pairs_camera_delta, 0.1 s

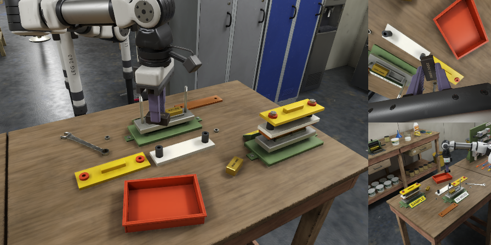R -59 -22 621, -1 84 54, -24 53 -82, 25. Base. Camera 1343, 1 -84 -55

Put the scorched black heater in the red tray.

position x=+6 y=+55 z=-25 rotation rx=-0.6 ry=+11.0 rz=+6.9 grip=-6 | base forward=+0 left=+0 turn_left=+0.0
